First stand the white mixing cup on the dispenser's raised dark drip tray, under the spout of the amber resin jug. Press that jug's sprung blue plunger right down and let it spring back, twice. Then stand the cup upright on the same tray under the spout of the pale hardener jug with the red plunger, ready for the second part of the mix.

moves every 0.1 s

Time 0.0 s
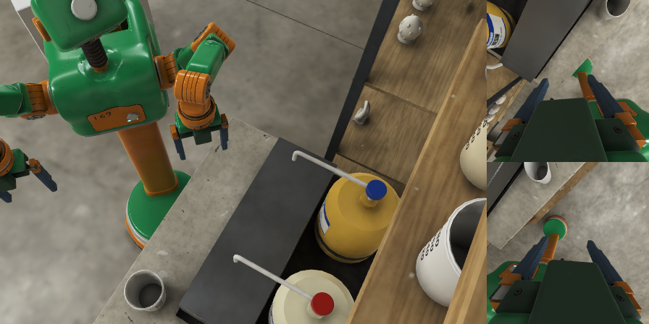C564 R393713334500600500404500473080e365678369 L481713358499600501404500473080e486678402

R500500501 L499500501500500500496
L494506496498502500500
L487515489495505500492e508505498
R499500502 L480523481492508499500e510508496
L474529473489510499492
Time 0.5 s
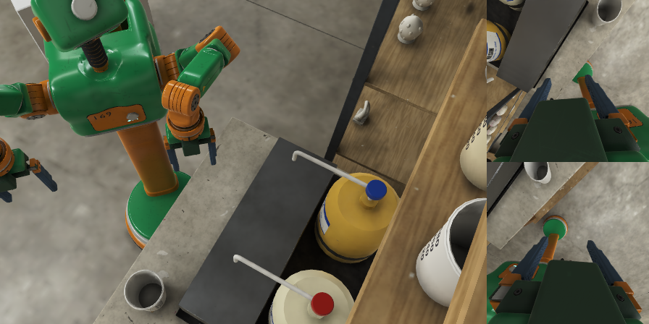C564 R393713334500600500404500473080e366678369 L474721351500600492402499482061e489680401

L469532470487511499500
L468533470487512500493e505510487
L468533470487513500500
L468533469487512500493
L468533469486512500500
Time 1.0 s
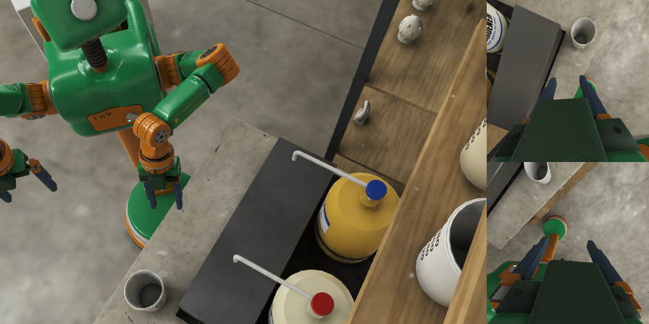C564 R393713334500600500404500473080e365678369 L457740334499595470400500505047e489684394

L468533469486512500493
L468533469486513499500
L467532469487513499493e483510479
L469533471488512500500
L471533473488511500497
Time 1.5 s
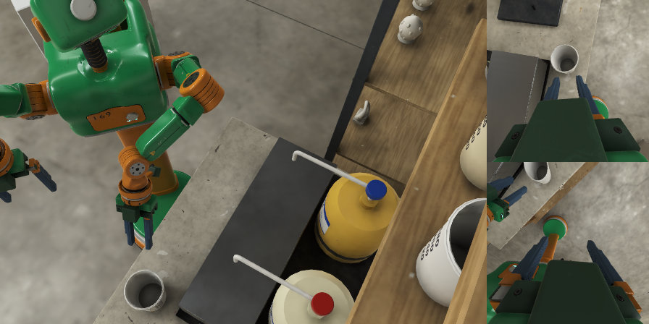C564 R393713334500600500404500473080e365678369 L440758317491586450404506526030e481690383

L475535476489509500500
L480536479492507500500
L487532485495505500500
L494525491e497523488
L499516496498501501500e501516493
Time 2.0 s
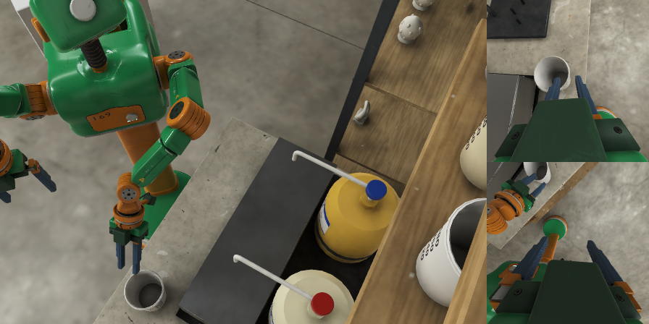C564 R393713333500600500404500473080e365678369 L432774308487581443407509534030e473701373

hold
L501501502
hold
hold
L501500501
hold
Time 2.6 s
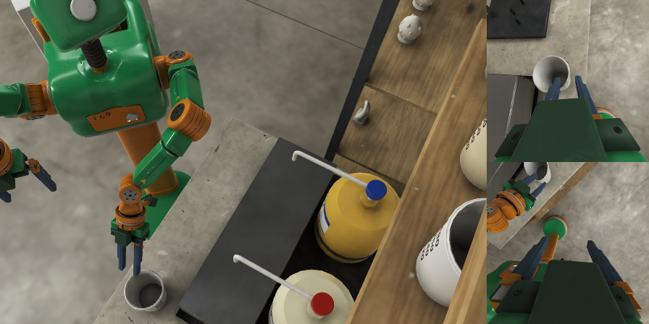C564 R393713334500600500404500473080e365678369 L432776308486581442407509535030e473703373

L502500502
hold
hold
hold
L499510496500500500496e500515494
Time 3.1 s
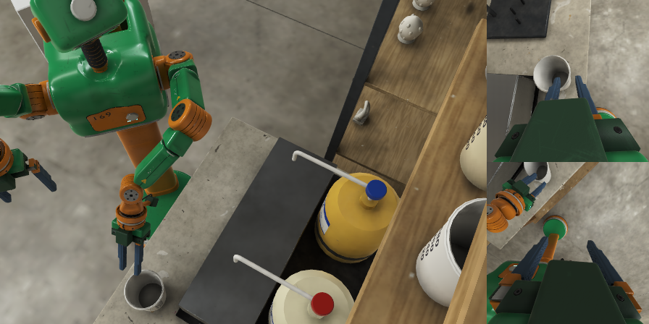C564 R393713334500600500404500473080e365678369 L432776307486580442407509535030e474703373

L498521489e497526490
L499525486500500500496
L498524485
L497521487499500500496
L497516490e492523496
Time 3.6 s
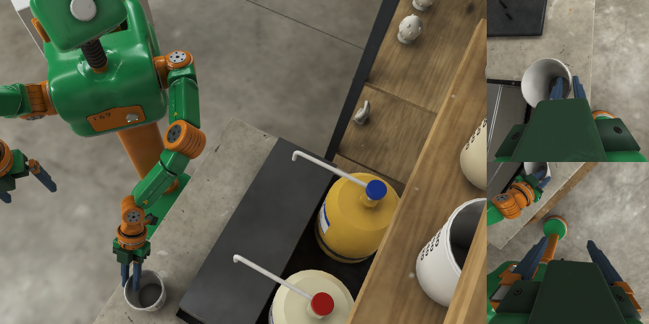C564 R393713333500600500404500473080e365678369 L431789299486581443407509535019e470716368

L499509495499500500496e497517498
R501500502 Le499507499
hold
L501499502500500500496
hold
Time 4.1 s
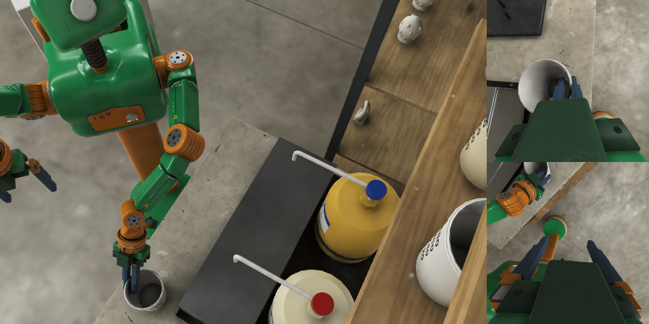C564 R393713334500600500404500473080e365678369 L431791298486581442407509535011e469720368

L500500502500500500497
hold
L501498502
L503487505
L505474509500500500497
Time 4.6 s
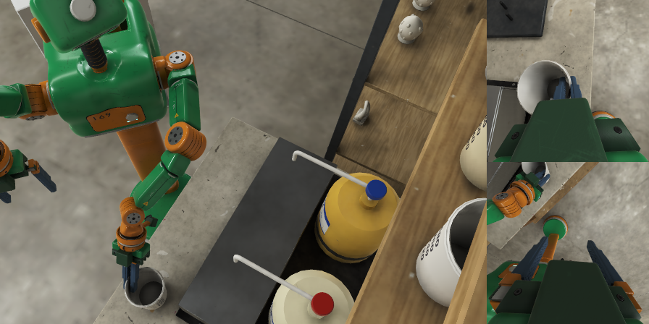C564 R393713333500600501404500473080e365678369 L431787299486581443407509535008e470718368

L507462513
L508454515
L508452515
L507455514
L506465511e507479511
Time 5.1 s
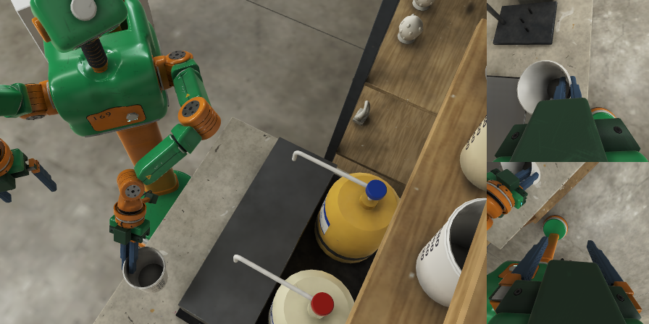C564 R393713334500600501404500473080e365678369 L435763306486581442407509535008e479703374

L504477508e504486508
L502488504
hold
hold
hold
hold
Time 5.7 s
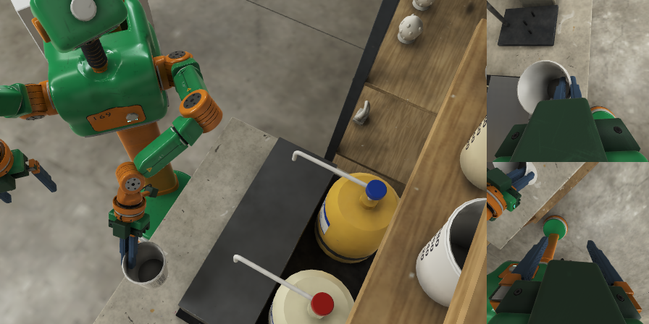C564 R393713333500600500404500473080e365678369 L435759307486581443407509535008e480699376

hold
L500499503
hold
hold
hold
L511500506500495500500
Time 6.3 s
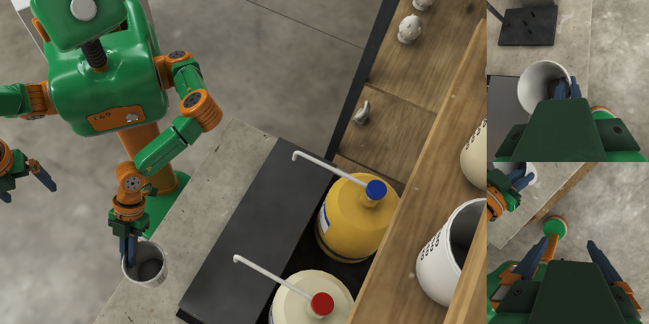C564 R393713333500600500404500473080e365678369 L436759307487581442406509534008e480699376

L522500511500490500500
L531499515499486500500
L536499517499484500500
L539500518500482500500
L541500519501481500500e513492514
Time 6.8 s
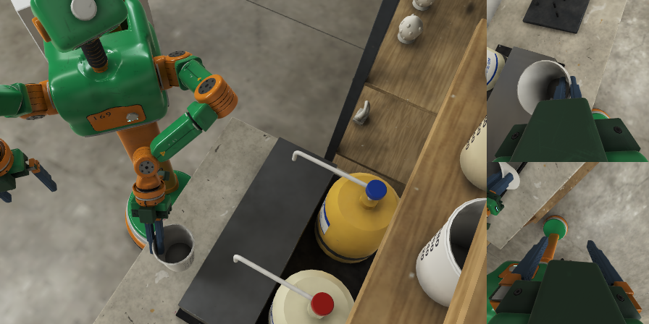C564 R393713334500600500404500473080e365678369 L454759316503580440400508506007e488695382

L540500519500482499500e512492514
L540500519500482499500e512495513
L540500519501481500500e512497513
L540500520501481500500
L540500521500481499500
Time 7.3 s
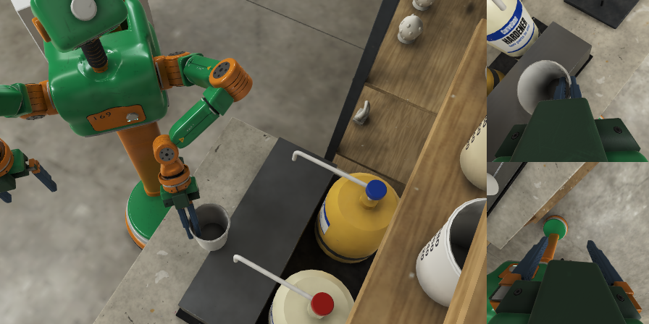C564 R393713334500600501404500473080e365678369 L475759326523581445404508472007e495692391

L539500521500481499500e515507511
L539500520500481499500e517511510
L539501520501481500500e517512511
L539500521501481500500e515510512
L539500522500481499500e514511512
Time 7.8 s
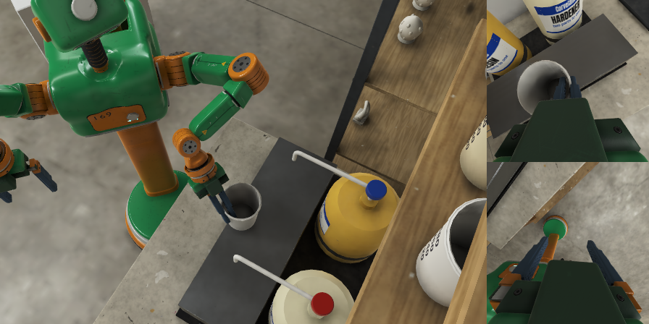C564 R393713334500600500404500473080e365678369 L497759336540581456419508441007e505697399

L539500521500481499500e513512512
L539500522500481499500e511511512
L538500522500481499500e511513512
L537500522500481499500e510513511
L538500522501481499500
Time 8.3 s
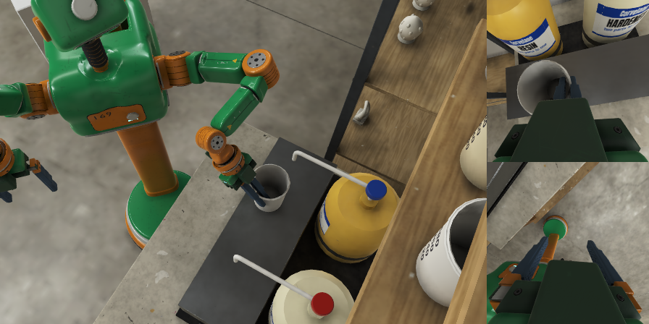C564 R393713334500600500404500473080e365678369 L518759348552581472444508417007e512704407

L537500521501481500500
L534500520500482499500
L530502519500485499500
L520507513500490499500
L509512506500495499500
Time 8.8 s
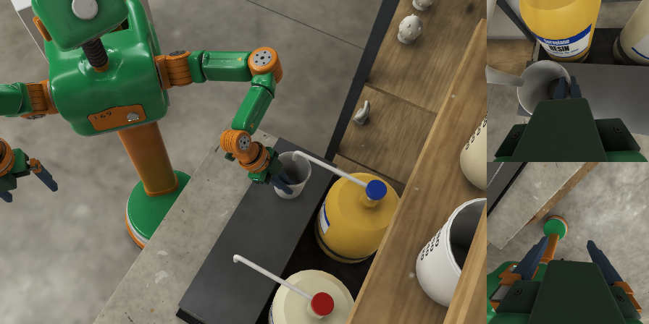C564 R394713334500600500404500473080e365678369 L533762356558581487467508406007e515708412

L502508502
L499502501
hold
hold
L500501501500500500520
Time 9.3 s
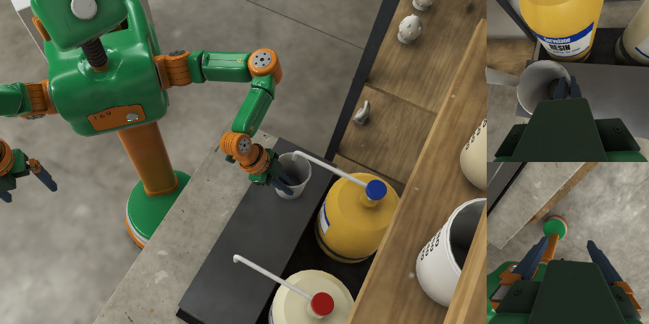C564 R393713334500600500404500473080e365678369 L533763356558580488468509406008e515709411

hold
hold
hold
L497497502
L490488502
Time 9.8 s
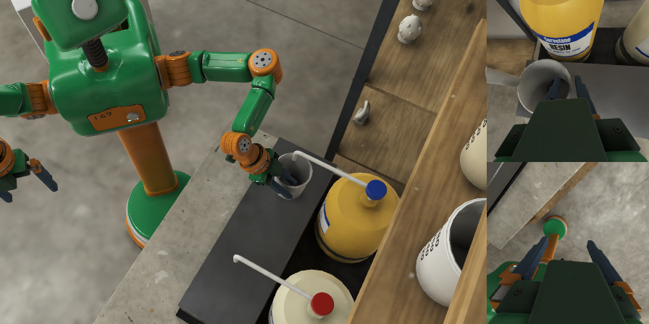C564 R394713334500600500404500473080e365678369 L533762356558580488468509406027e515709412

L483478503500500500497
L478467503
L477458502499501499488
L484452500498503497500
L494449498498504496493
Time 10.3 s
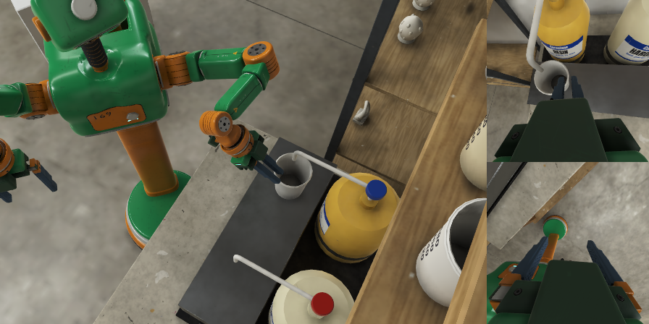C564 R393713334500600500404500473080e365678369 L523741356560579484465507407003e512702411

L507450495497505495500
L519454492496506494495
L533465490495507494500
L544477489494507494500
L550487489495506494500
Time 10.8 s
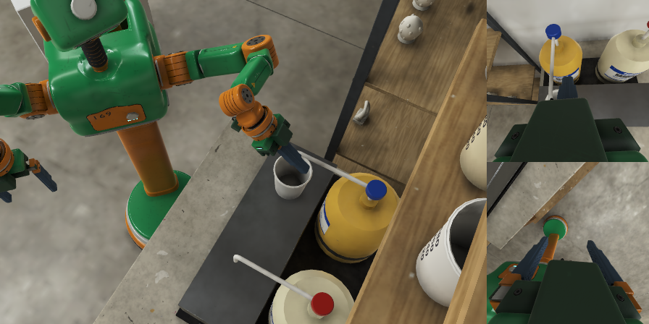C564 R393713334500600500404500473080e365678369 L540722351563572470454503411000e512699414

L551492489495506493500
L551493488495506493500e503507505
L550494489495506494500
L548493490495506494500
L544493491495505494500
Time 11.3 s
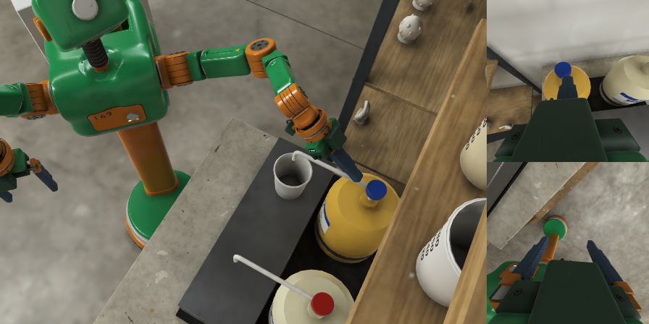C564 R394713334500600500404500473080e365678369 L567720344565563457445500417000e513703414

L534494493496504495500
L523496495497502496500
L511497498498501497500
hold
hold
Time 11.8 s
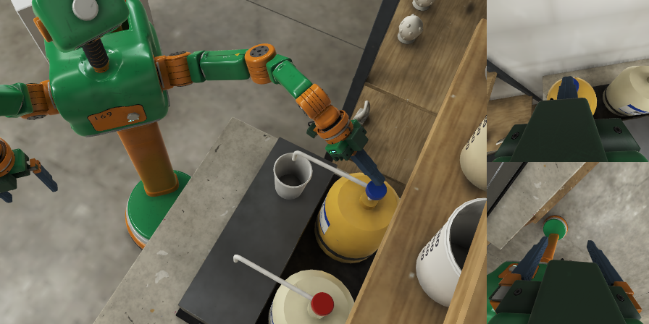C564 R393713334500600500404500473080e365678369 L576719342566559453442500419000e513704411

hold
hold
L499500501
L498500500
L497500499
hold
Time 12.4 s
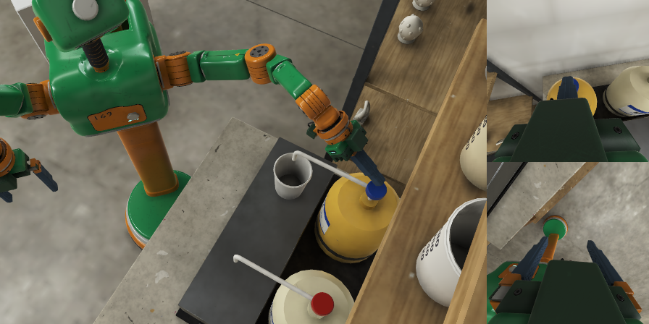C564 R394713334500600500404500473080e365678369 L576719342566559453442500418000e513704411

L497499501
hold
hold
L498507501
L498514500
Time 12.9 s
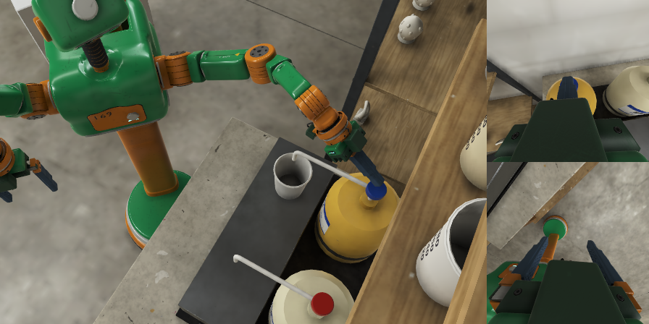C564 R394713334500600500404500473080e365678369 L576719342566559453442500418000e513704411

L498515500
L498515501
L498513501
L498514501
L498515501
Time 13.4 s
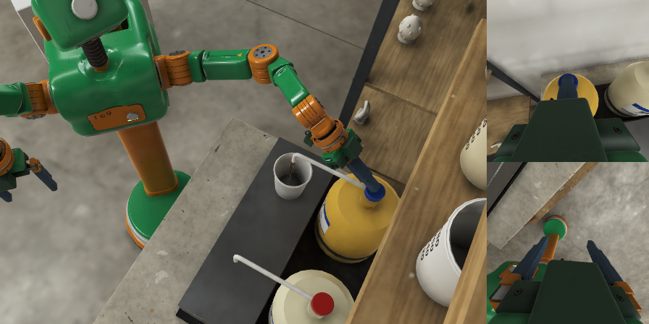C564 R393713334500600500404500473080e365678369 L576726342566558453442500418000e515708414

L498515501
L498512501
hold
hold
hold
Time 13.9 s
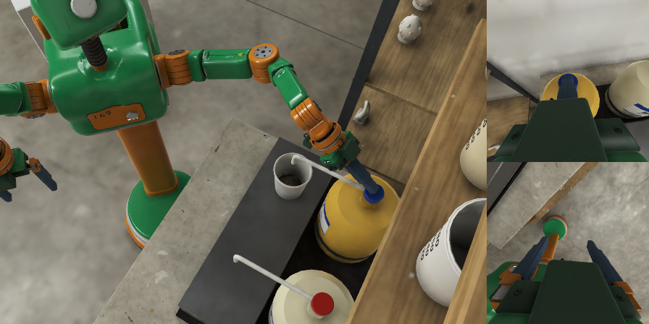C564 R393713334500600500404500473080e366678368 L575729342567556452442500418000e515709415

hold
hold
L498498501
L498487501
L498481501
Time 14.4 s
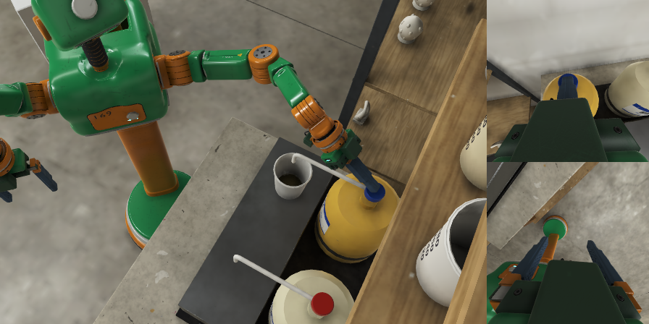C564 R393713334500600500404500473080e366678369 L575726342567558453442500418000e515708413

L498482501
L498488501
L497495502
R498500502 L498505502e500500504
L499514502
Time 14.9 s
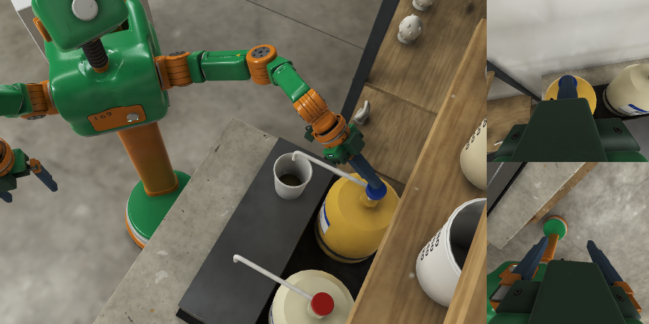C564 R393713334500600500404500473080e365678369 L575722342566559453442500418000e513705412

L499517501
L498516501
L499516501
L499516501
L499513501
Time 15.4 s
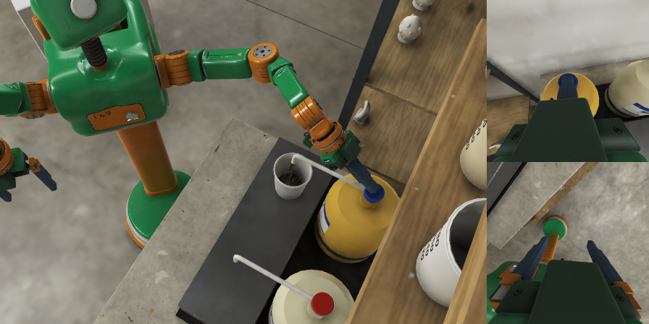C564 R393713334500600500404500473080e366678369 L575729342567557452442500419000e515709415

hold
hold
hold
hold
hold
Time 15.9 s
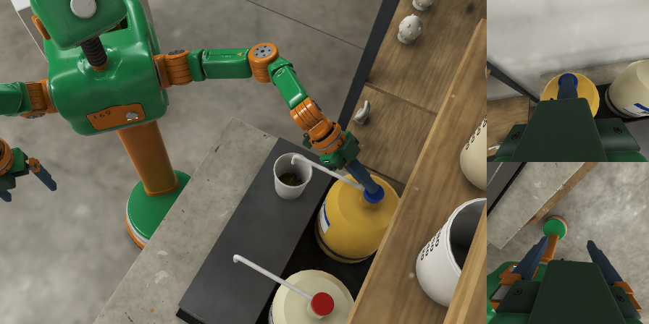C564 R393713334500600500404500473080e366678368 L575729342567556452442500419000e515709415

hold
hold
hold
hold
L499497501
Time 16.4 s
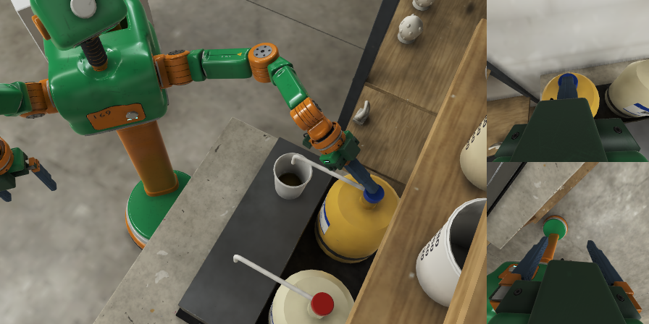C564 R393713334500600500404500473080e366678369 L575729342567556452442500419000e515709415

L497484501
L488477504502499503500
L476477508503499503500
L461485512504499503500
L451496515504498503500
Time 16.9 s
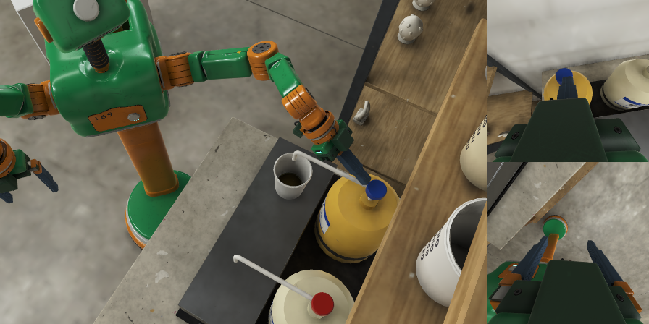C564 R394713333499600500404500473080e365678369 L566720344565562456443501418000e514704415

L449503516504497504500e499495510
L449505516505497505500
L450505515506498505500
L450507515506498505510
L449510515505497506506
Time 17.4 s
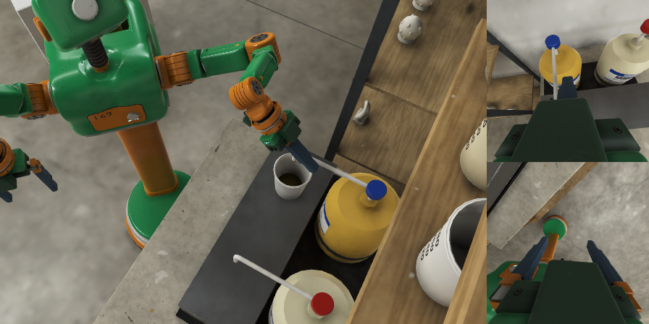C564 R394713334500600500404500473080e366678369 L539722352563569464447504415006e513702418

L452516515505497506508
L462528514506497506500
L474540512506497506515e501503496
L487546509506498506500
L496545506505498505505
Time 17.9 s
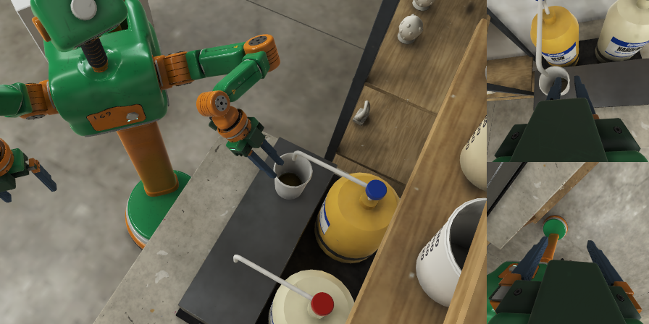C564 R393713334500600500404500473080e366678369 L522736358559576473451507413025e513703416

L499535504503498504500
L499523504502499503500
L498511503
hold
hold
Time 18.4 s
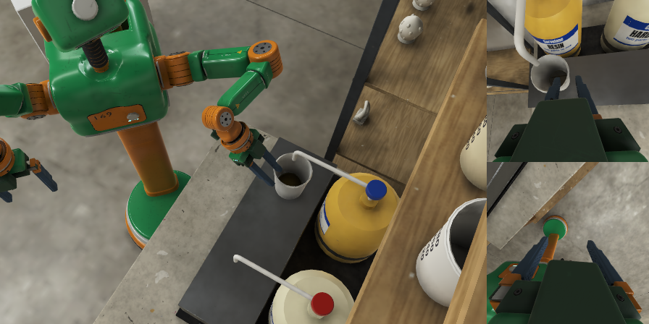C564 R393713334500600500404500473080e365678369 L522750359556580478453509412030e515707416

hold
hold
hold
L507509500500500500496
L514518498
